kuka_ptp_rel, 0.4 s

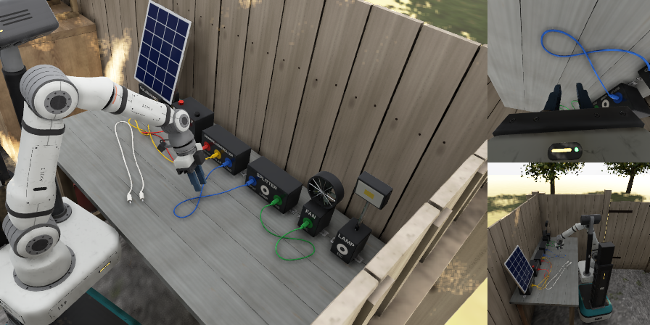R joints -72 13 114 -34 49 79, 295 425 109, 44 2 -90, -23 97 -10, 30. Torso joints 371. Base. Camera 814 -319 986, -34 68 -65, 84 53 11

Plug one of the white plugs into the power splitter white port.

PTP_REL {A1 -11.41, A2 -1.75, A3 4.21, A4 6.64, A5 12.73, A6 40.75}
